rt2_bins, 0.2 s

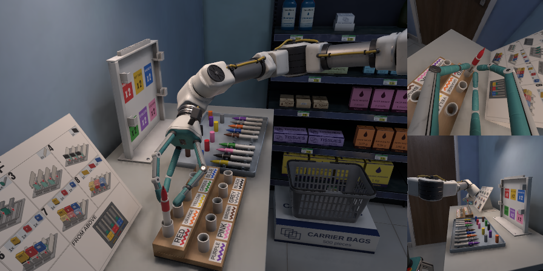R 642 155 105, -2 90 -44, 100 0 -3, 16, tips 0 -21 199, 9 6 198, -9 6 197. Base. Camera 450 578 487, 22 -86 -46, -97 -24 -3

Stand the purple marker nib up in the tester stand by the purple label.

0 125 98 135 110 141 110 221 128 129 129 131 130 129 125 129 129 128 128 128
